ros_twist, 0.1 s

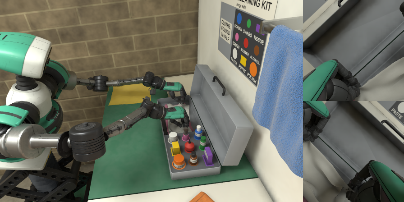R 697 6 52, 38 4 -92, 91 17 38, 0, tips 15 32 124, 21 48 125, 8 47 126, -13 47 122, -28 49 109. L 731 188 57, 39 -3 -92, -91 16 -39, 0, tips 16 -37 123, 22 -48 125, 3 -44 124, -13 -47 122, -28 -49 109. Base. Camera 546 -767 707, 2 84 -55, 99 -8 -10

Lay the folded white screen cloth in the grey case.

right_twist: {linear: {x: 0.008, y: -0.001, z: -0.003}, angular: {x: 0.02, y: -0.06, z: 0.00}}
right_gripper: {position: 0.000}
right_thumb: {thumb_x: 0.000, thumb_y: 0.000, thumb_z: 0.000}
right_index: {index_x: 0.000, index_y: 0.000, index_z: 0.000}
right_middle: {middle_x: 0.000, middle_y: 0.000, middle_z: 0.000}
right_ring: {ring_x: 0.000, ring_y: 0.000, ring_z: 0.000}
right_little: {little_x: 0.000, little_y: 0.000, little_z: 0.000}
left_twist: {linear: {x: 0.004, y: 0.003, z: -0.003}, angular: {x: 0.00, y: 0.00, z: 0.00}}
left_gripper: {position: 0.000}
left_thumb: {thumb_x: 0.000, thumb_y: 0.000, thumb_z: 0.000}
left_index: {index_x: 0.000, index_y: 0.000, index_z: 0.000}
left_middle: {middle_x: 0.000, middle_y: 0.000, middle_z: 0.000}
left_ring: {ring_x: 0.000, ring_y: 0.000, ring_z: 0.000}
left_little: {little_x: 0.000, little_y: 0.000, little_z: 0.000}
cmd_vel: {linear: {x: 0.000, y: 0.000}, angular: {z: 0.00}}
